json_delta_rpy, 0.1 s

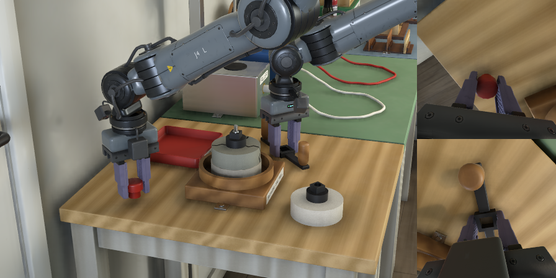R 265 -219 14, 0 0 -100, -70 -71 0, 36. L 486 81 33, 0 0 -100, -65 -76 0, 33. Base. Camera -62 1144 647, 32 -86 -40, -94 -34 -3

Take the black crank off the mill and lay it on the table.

{"right": {"position": {"x": 0.3, "y": 0.1, "z": -1.0}, "grip": 0.66}, "left": {"grip": 0.00}}
